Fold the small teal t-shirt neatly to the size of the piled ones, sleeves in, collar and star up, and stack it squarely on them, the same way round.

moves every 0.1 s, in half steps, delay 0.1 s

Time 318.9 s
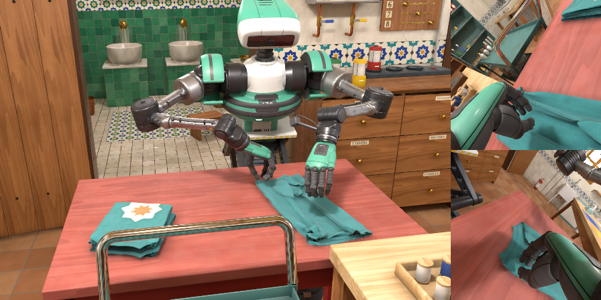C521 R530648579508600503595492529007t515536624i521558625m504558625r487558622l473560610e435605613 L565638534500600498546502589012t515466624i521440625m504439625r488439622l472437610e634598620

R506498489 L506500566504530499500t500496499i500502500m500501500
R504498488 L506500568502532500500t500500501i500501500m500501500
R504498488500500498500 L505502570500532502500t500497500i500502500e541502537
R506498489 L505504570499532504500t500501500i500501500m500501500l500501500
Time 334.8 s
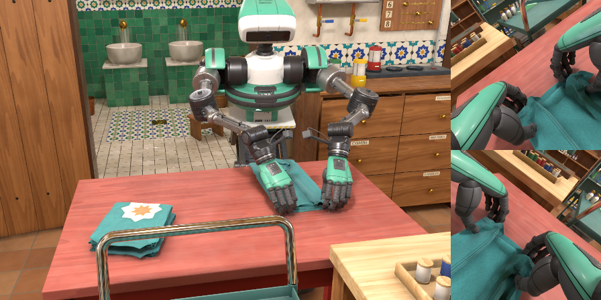C521 R547655543515598511543503410038t516523623i521575625m504578624r487576622l472577609e482602630 L577654546481598503501498600032t516473623i521429625m504425625r487428622l472426610e627605644

R497508506t501520494i500488498m500491499r500494500l500495500 L501510506t501481494m500509499r500506500l500505500
R497508506t500510497i500492499m500492499r500492500l500493500 L501508508t500493498i500506499m500507499r500508500l500507500
R497508508t499500501i500496500m500495500r500491500l500494500 L501508508t499503503i500502501m500503501r500508500l501506499
R495506507t499494503i500500501r500492500l501494500 L501508506t499505503i500501501r500506500l501505499
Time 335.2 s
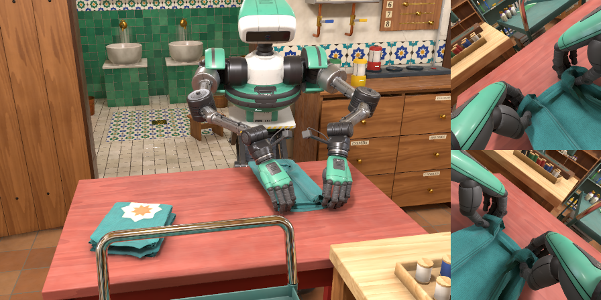C521 R546655544515598510543502410007t517543619i521563623m504567624r487570622l472570609e480602630 L577655547481598503501498600003t517455619i521439623m504436623r488434621l472433609e628605645

R495506507t499493504m500499501r500493500l501495500e490496500 L501508506t499507503m500501501r500505500l500504500
Rt499494503i500501501r500496500l500497500e490496500 L501508508
R497506506t499492503i500502501r501500500l500501500 L501508508t499508502i500498501m500500501r500500501l500499500
R497506506t499493502i500503501m500501501r500501500l500501500 L501508508t499508503i500495502m500498501r500500501l500499500
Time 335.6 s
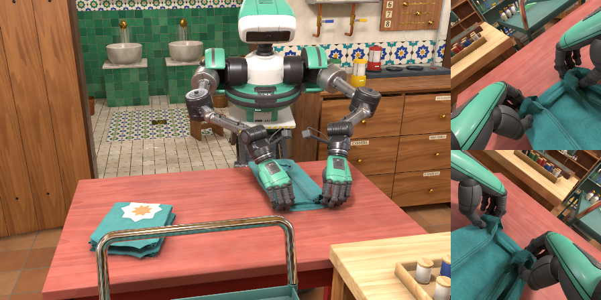C521 R546655545515598510543503410013t516537622i521563624m504567624r487564622l472565609e479602630 L577655548481598503501498600008t516461621i521439624m504436624r488438621l472437609e629605645

R495506505t499489503i500502501m500499501r500502500l500503500 Lt500502501i500498500m500500501r500501500l500501500
R495506505t499494502r500499500l500499500 L501508508t501490497i500505498m500503499
R497508508t500504499i500497499r500496500l500497500 L501510508t502479492i500511496m500506498r500502500
R497508508t501516495i500491497m500496498l500496500 L501508506t503477490i500512496m500507497
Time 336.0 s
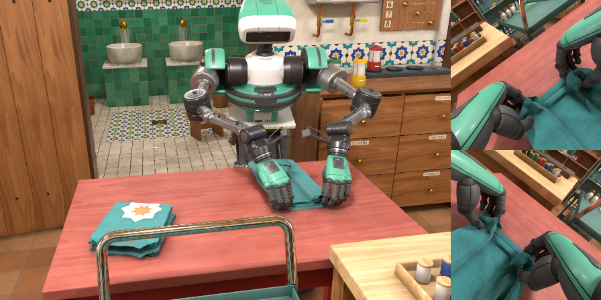C521 R545655546515598511543503410017t516533624i521565625m504566625r488564622l472566609e477602630 L577655549481598503501497600002t516457620i521441623m504438624r488439621l472437609e630605646

R497508506t502524490i499486495m501493497r500497500l500497500 L499508506m500505498l500501500
R497506504t502523490i499488496 L499508506i499511497r500502500
Rt502517492l500499500 Lt502485493m500504500l500502500
R498506502t502515494r500499500 Li499512496r500502500
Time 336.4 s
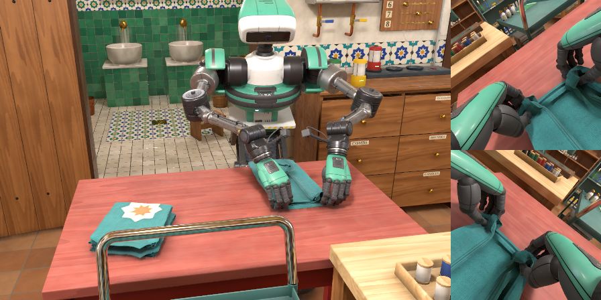C521 R545655547515598511543503410003t516543621i520560623m505563624r488562622l472563609e476602631 L577655550481598503501497600000t516453620i521440624m504441624r488440621l472439609e631605646

Rt501513494i500491498r500498500l500499500 Lt502486494r500503500l500502500
Rt502515493i500489497m500495499 Lm501505498l500502500
Rm500494499r500498500l500498500 Lt502488495i499512496r500503501
Rt502518491i500488496m500493498r500498500 Lt502487494i499513496
Rt502519491i499487496 Lt502486494l500501500
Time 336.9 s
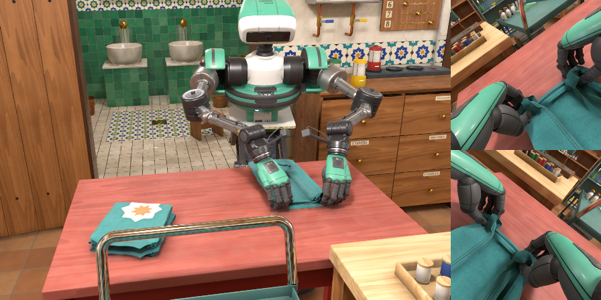C521 R545655547515598511543503410003t516543621i521560624m504563624r488560621l472561609e476602631 L577655550481598503501497600000t516453620i521439625m504441624r488443621l472441609e631605646

Rt502520491m500493498l500499500 Lt503484492i500515495m500506498
Ri499486495r500499500 Lt503483492
Rt502521490m500492498r500498500l500498500 Lt503482491i499516494m500507497r499501500l500501500
Ri500485495
Rm500492497 Li498517494r500502500l500502500
Rr500499500
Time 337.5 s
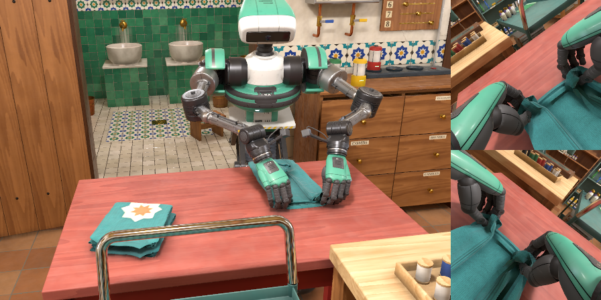C521 R545655547516598511543503410002t516543622i521559625m504562625r488557621l472558609e476602631 L577655550481598503501497600000t516452620i521440625m504444624r488445621l472444609e631605646

Rt502522489i499485494m500492497l500499500 Lt503482491m501505498
Rr500499500 Lm501506498
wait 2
R497502504 L499504504t503481490r500501500
R497500506 L499500504
R499500506 L499498506i499518493
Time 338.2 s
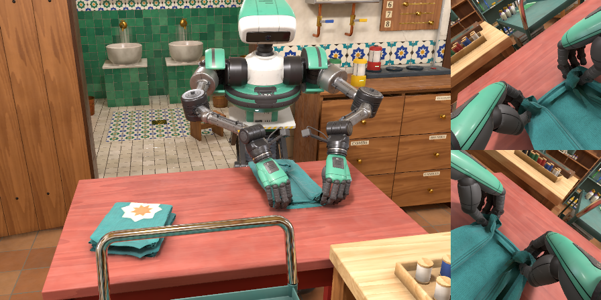C521 R545655547515598511543503410002t516543622i521559625m503561625r488556621l472558609e475602631 L577655550481598503501497600000t516452621i521440625m504444624r488446621l472444609e631605646

R497500508m501492497 L499498508
R496500510 L498500510t502488494i499514495m500504498l500501500
R496500512t502520491i499486495m501493497 L498500512t501496499i498509498m500502500
R498500514t501512495i500490497m500495498 L496500514t501497499
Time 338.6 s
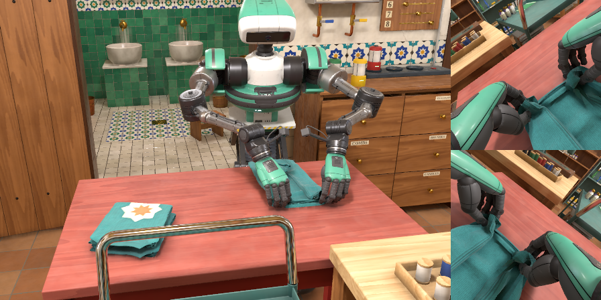C521 R544655549515598511543503410002t516543622i520559625m504561625r488556621l472558609e473602631 L576654552481598503501497600000t516452621i522440626m504444624r488447621l472445609e632605647

R496500514t500507498i500493498m500496499 L496498514t501496499i498509497
R496494514502500500500r500499500 L498492514502500500500t501494498i499509497r500501500l500501500
R498486514504500501500l500499500 L498484514504500501500
R498478514506500501500t500509497 L496478514506500501500m500502499
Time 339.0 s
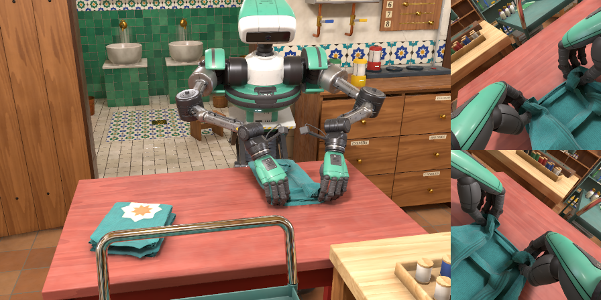C521 R544654552515598512543504410003t516542623i521559625m504561625r488555622l472558609e470602631 L576653555481598504501496600000t515453621i522440626m504444625r488447621l472445609e634605648

R498474516506500501500 L496476516506500501500
R498472516506500501500i500492498 L495474517506500501500
R497470518506500501500 L497472520506500501500
R495468519508500501500 L497470520508500501500
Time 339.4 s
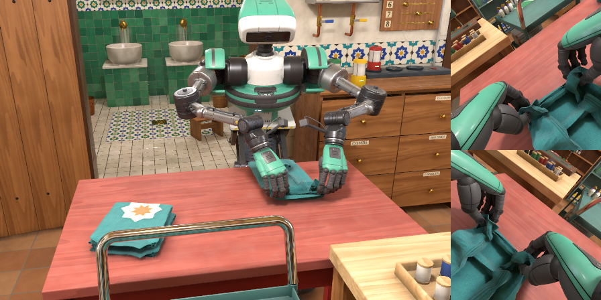C521 R543648555514598516543509410003t516542623i521559625m504561625r488555621l472557609e468599632 L575648559480598509501491600000t515453621i522440626m504444625r488448621l472446609e635603648

R495466519508500501500m500496498r500499500 L497468520508500503500
R495466521506500501500l500499500 L495466519506500503500e508480501
R495466521504500501500 L495466521504500501500
R494464523e481480503 L494464523
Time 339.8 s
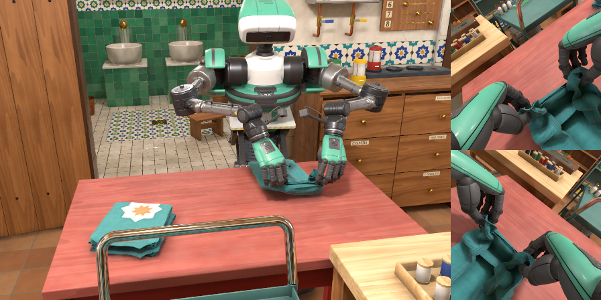C521 R542641560514597520542513410003t516542623i521559626m504561625r488554622l472556609e465597632 L574641563479597513501487599000t515453621i522440626m504444625r488448621l472446609e637599649

R496464524500498500500e479480505 L494464523498500500500
R496462524498498500500 L495462521
R495464521498500500500 L495464521498502500500
R495466521496500499500 L495466521498502500500
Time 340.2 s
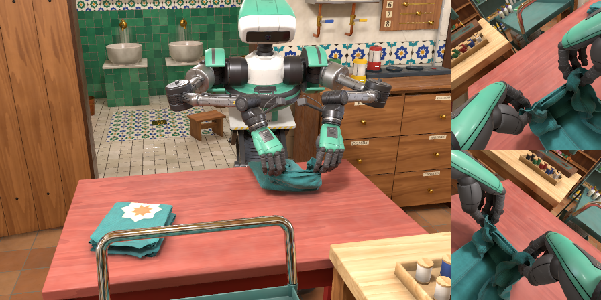C521 R541635564514597519543512410003t516542623i521559626m504560625r488554622l472556609e462594633 L573634567479597511501489599000t515453621i522440626m504444625r488448621l472446609e639598650

R494468523 L497470522496500497500
R494470525494500499500 L494472523494500497500
R494472523492500499500 L494472525492500499500
R494476523490500496500 L494474525490500498500
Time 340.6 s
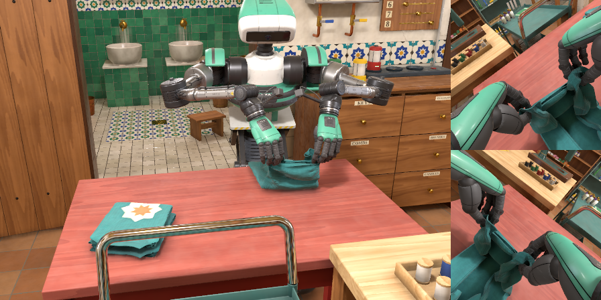C521 R540628569515598515543507410003t516542623i521559626m504560625r488554621l472556609e456591635 L572628572480598507501493600000t515453621i522440626m504444625r488448621l472446609e642595652

R496476524490500496500 L494478523490500498500
R495480521492500499500 L495482519492500499500
R495484519494500499500 L495484517494500499500
R496492512496500499500 L498490512496500497500
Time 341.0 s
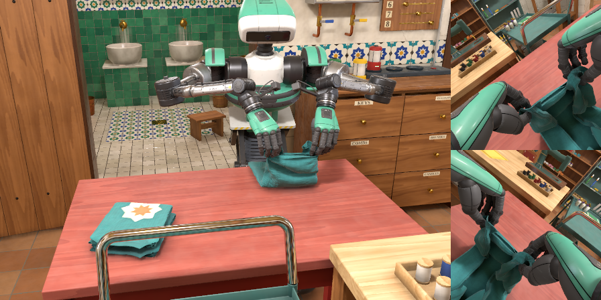C521 R539623573516598509543501410003t516542623i521559626m504560625r488554622l472556609e451591637 L571623576481598501501499600000t515453621i522440626m504444625r488448621l472446609e645595654

hold
hold
R502500500
hold
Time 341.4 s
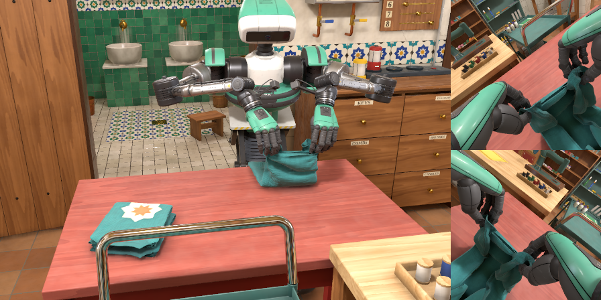C521 R539623573516598508543500410003t516542623i521559626m504560625r488554621l472556609e450591637 L571623577482598500501500600000t515453621i522440626m504444625r488448621l472446609e645594654

hold
hold
R500498500
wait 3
B496499500
B485498500
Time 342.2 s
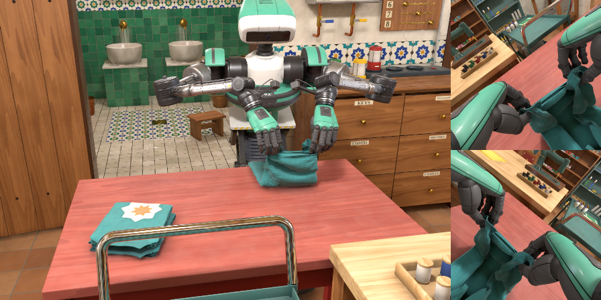C521 R539623573516598508543501410003t516542623i521559626m504560625r488554621l472556609e450591638 L571623577482598501501500600000t515453621i522440626m504444625r488448621l472446609e645594655

B470495500
B455493500
B446491500
R496492510 B442491499
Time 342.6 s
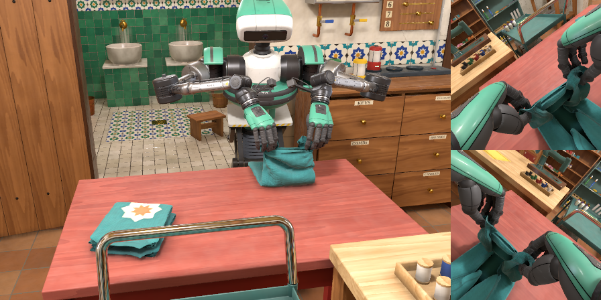C521 R536623590516598508543501410003t516542623i521559626m504560625r488554622l472556609e447591654 L568623593482598501501500600000t515453621i522440626m504444625r488448621l472446609e641594671

B445491499
B453492500
B466494500
B482497500
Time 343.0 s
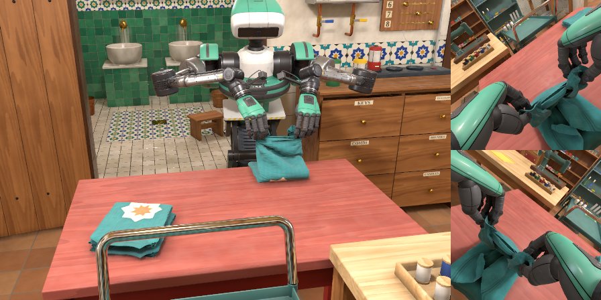C521 R531622611516598508543500410003t516542623i521559626m504560625r488554621l472556609e442591674 L563622614482598500501500600000t515453621i522440626m504444625r488448621l472446609e637594690

hold
hold
hold
hold
